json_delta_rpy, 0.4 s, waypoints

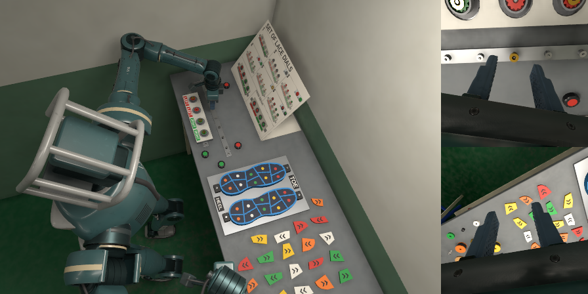R 350 -270 311, 0 0 -100, 0 100 0, 44. L 343 490 58, 0 1 -100, 0 100 1, 44. Base. Camera 317 -295 1156, 4 45 -89, 100 -4 3

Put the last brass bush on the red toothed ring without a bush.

{"right": {"position": {"x": -0.1, "y": -0.1, "z": -0.3}, "rotation": {"roll": -0.1, "pitch": 0.0, "yaw": 0.0}}, "left": {"position": {"x": 2.1, "y": 0.4, "z": -13.9}, "rotation": {"roll": -0.1, "pitch": 0.0, "yaw": 0.4}, "grip": 0.22}, "base": {"forward": 0.1, "left": -0.4, "turn_left": 0.0}}
